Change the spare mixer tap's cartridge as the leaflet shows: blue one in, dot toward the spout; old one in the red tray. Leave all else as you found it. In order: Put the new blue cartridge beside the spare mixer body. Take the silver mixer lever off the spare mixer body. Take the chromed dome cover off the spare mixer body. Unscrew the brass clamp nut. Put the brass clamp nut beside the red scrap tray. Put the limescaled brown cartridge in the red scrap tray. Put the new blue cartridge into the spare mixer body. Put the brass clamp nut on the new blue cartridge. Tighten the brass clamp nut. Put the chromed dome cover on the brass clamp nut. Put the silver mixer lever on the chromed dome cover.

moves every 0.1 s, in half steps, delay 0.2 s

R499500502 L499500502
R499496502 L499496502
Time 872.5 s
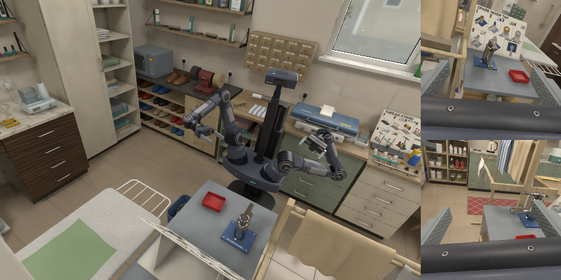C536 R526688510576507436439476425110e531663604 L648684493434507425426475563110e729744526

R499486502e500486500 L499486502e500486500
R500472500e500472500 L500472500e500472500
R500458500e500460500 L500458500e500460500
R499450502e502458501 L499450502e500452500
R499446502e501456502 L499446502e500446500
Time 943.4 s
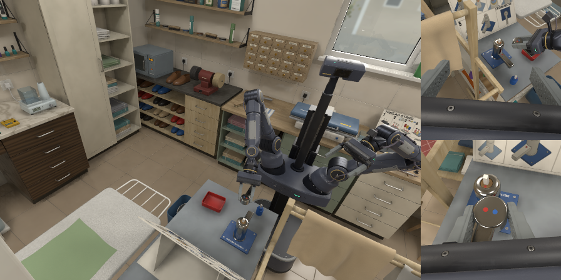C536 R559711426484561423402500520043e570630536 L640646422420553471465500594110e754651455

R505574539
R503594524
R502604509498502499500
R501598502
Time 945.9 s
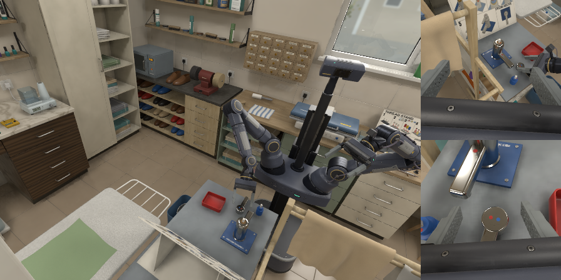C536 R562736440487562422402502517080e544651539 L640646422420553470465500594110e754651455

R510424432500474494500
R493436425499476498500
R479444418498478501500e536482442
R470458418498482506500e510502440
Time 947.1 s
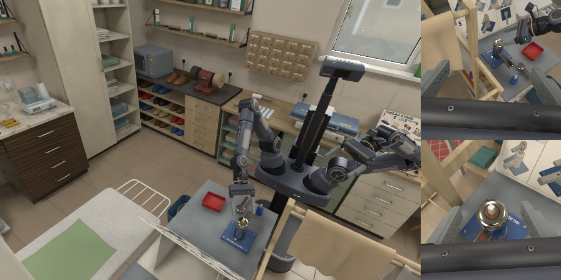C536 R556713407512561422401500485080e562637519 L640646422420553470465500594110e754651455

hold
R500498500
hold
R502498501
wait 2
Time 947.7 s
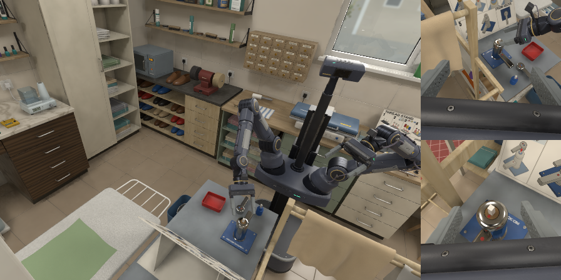C536 R556712407512561422401500485080e562637519 L640646422420553470465500594110e754651455

hold
R501514496
R501530490
R502542486
R503544484
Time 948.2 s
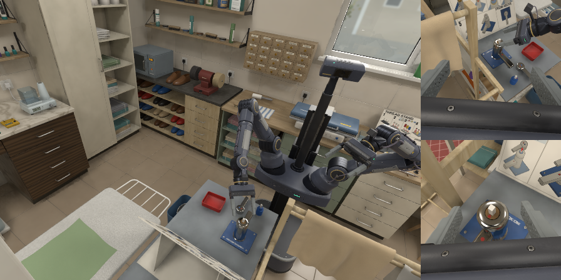C536 R556714406512561422401500485080e561637519 L640646422420553470465500594110e754651455

R502542486
R502534488
R500518494
hold
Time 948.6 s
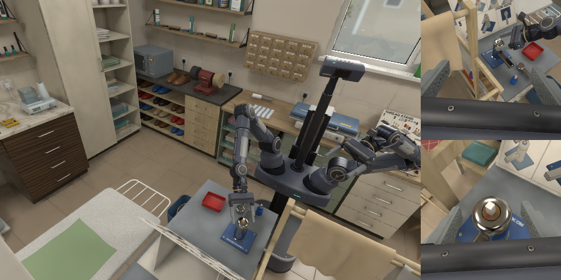C536 R557722403512561422401500485080e556643514 L640646422420553470465500594110e754651455

hold
hold
R501498502500500500460
R501498502500500500460
R501498502500500500460
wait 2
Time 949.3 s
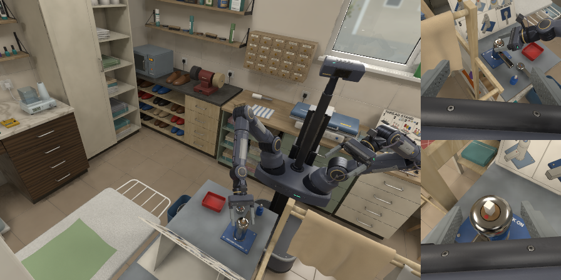C536 R557725402512561422401500485080e555645512 L640646422420553470465500594110e754651455

R499498502500500500460
R501498502500500500460
R499498502500500500490
R501494502500500500490
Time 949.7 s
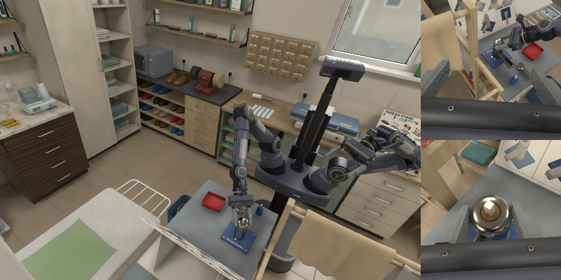C536 R557725402512561422401500485055e555645512 L640646422420553470465500594110e754651455

R501484502500500500490
R501478502
R499472502
R501464502
R501454502
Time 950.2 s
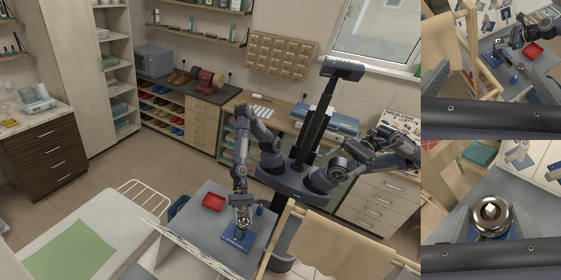C536 R557723402512561422401500485055e557643513 L640646422420553470465500594110e754651455

R501448502
R499456502
R499470502
hold
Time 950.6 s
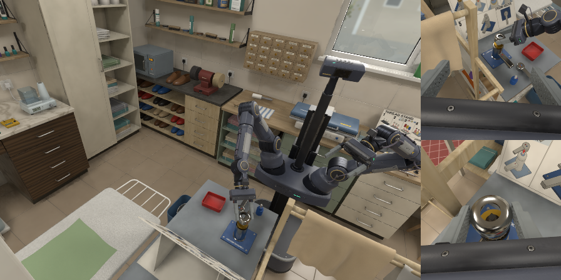C536 R557714402512561422401500485055e562638514 L640646422420553470465500594110e754651455

hold
hold
hold
R481500501
R459502498
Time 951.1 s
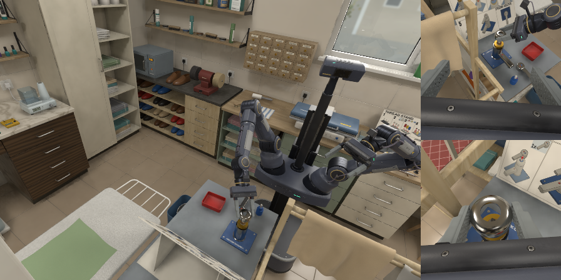C536 R557710402512561422401500485055e564637515 L640646422420553470465500594110e754651455

R432506498
R413510497
R402518498
R401528497
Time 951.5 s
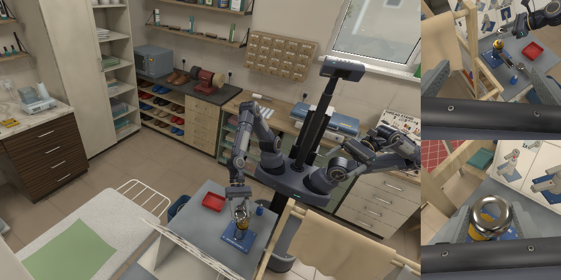C536 R549711401512561422401500485055e561639514 L640646422420553470465500594110e754651455

R407544497499502502500
R417556498
R432572498
R444584500
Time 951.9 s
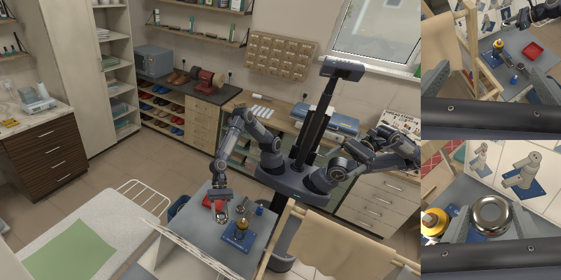C536 R529717401512562422401500485055e553647510 L640646422420553470465500594110e754651455

R465592500e453572488
R479590502e459568492
R491580502e469556493
R496558501e481540492
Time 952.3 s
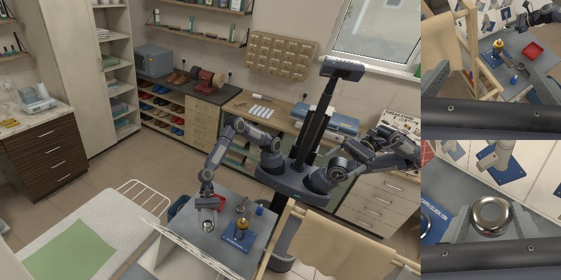C536 R517734400511562422401500485055e544661507 L640646422420553470465500594110e754651455

R499538502
R501526502
R501510502
hold
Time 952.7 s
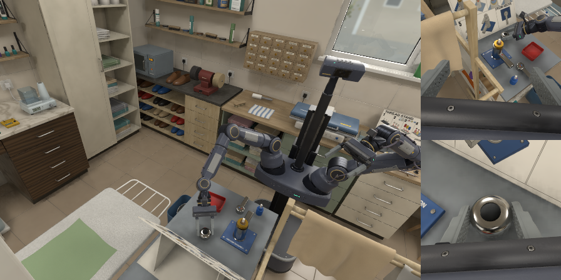C536 R516748400511561422401500486055e539670506 L640646422420553470465500594110e754651455

hold
R502500501500500500519
hold
hold
hold
